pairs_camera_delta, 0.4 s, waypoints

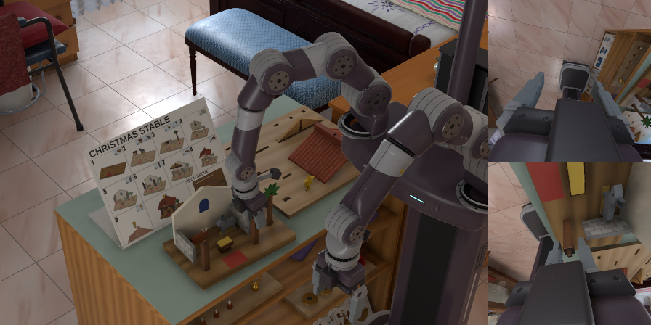R 33 157 2091, 19 67 72, -61 -49 63, 32. L 198 296 1616, 0 79 62, -66 -46 59, 94. Base. Camera 1523, 0 -79 -62

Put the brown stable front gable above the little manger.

R: position x=+3 y=-105 z=-55 rotation rx=-0.4 ry=-0.5 rz=+0.5 | L: position x=+1 y=+0 z=+0 rotation rx=+0.0 ry=-0.1 rz=+0.1 | base forward=+0 left=+0 turn_left=+0.0
